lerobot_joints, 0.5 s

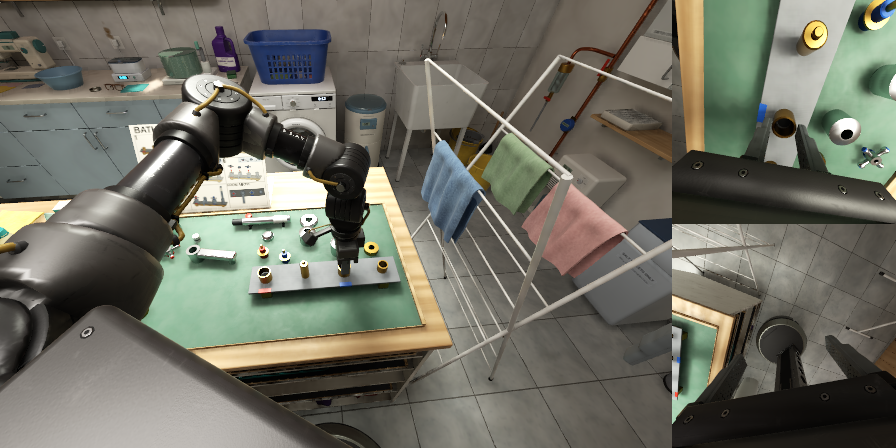R joints 159 37 -145 143 -49 28 -155, 340 -300 326, 0 0 -100, -42 -91 0, 110. L joints 96 24 -114 105 -68 0 111, 495 182 91, 0 0 -100, 85 52 0, 34. Torso joints 816. Base. Camera 123 34 653, 63 29 -72, 42 -91 0
{"right_j1.pos": 158.6, "right_j2.pos": 37.3, "right_j3.pos": -145.1, "right_j4.pos": 143.1, "right_j5.pos": -49.3, "right_j6.pos": 27.9, "right_j7.pos": -154.9, "right_grip.pos": 100, "left_j1.pos": 95.9, "left_j2.pos": 24.1, "left_j3.pos": -114.1, "left_j4.pos": 104.9, "left_j5.pos": -67.7, "left_j6.pos": -0.2, "left_j7.pos": 111.1, "left_grip.pos": 31, "t1.pos": 816.3, "forward.pos": 0.0, "left.pos": 0.0, "turn_left.pos": 0.0}

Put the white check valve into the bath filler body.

{"right_j1.pos": 158.7, "right_j2.pos": 37.3, "right_j3.pos": -145.0, "right_j4.pos": 143.2, "right_j5.pos": -49.3, "right_j6.pos": 27.9, "right_j7.pos": -154.7, "right_grip.pos": 100, "left_j1.pos": 98.1, "left_j2.pos": 25.6, "left_j3.pos": -113.1, "left_j4.pos": 106.9, "left_j5.pos": -69.1, "left_j6.pos": 1.5, "left_j7.pos": 111.5, "left_grip.pos": 31, "t1.pos": 816.3, "forward.pos": 0.0, "left.pos": 0.0, "turn_left.pos": 0.0}
